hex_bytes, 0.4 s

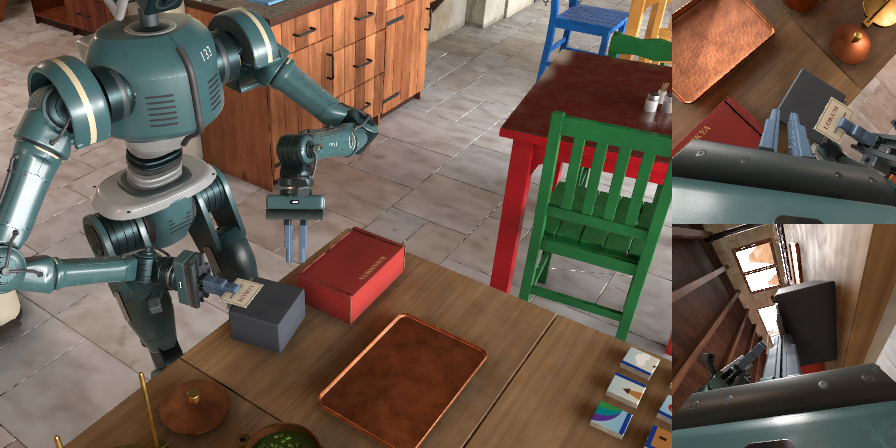R -208 866 1054, 93 0 -38, 0 100 0, 0. L -79 792 1067, 0 85 -53, -100 2 5, 13. Base. Camera 942, 0 56 83, 100 0 0

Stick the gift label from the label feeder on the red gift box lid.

8017FE866800800800FF855B48768369877EAC8E1B800800800
